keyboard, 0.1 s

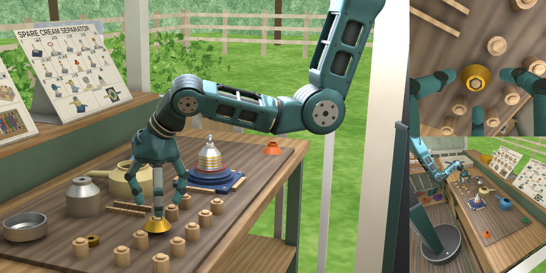R -96 413 1026, 0 100 1, 91 0 -41, 69, tips 0 -43 152, 37 22 153, -37 21 152. Base. Camera 491, 0 26 97, 100 0 0

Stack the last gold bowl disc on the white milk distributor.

> s1
